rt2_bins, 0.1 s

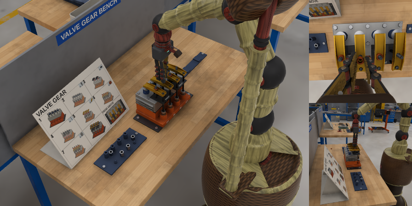R 517 -3 236, 0 0 -100, 16 -99 0, 18. Base. Camera -424 941 1451, 50 -47 -72, -70 -71 -2

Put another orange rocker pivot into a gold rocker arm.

0 128 129 126 128 128 128 235 128 128 128
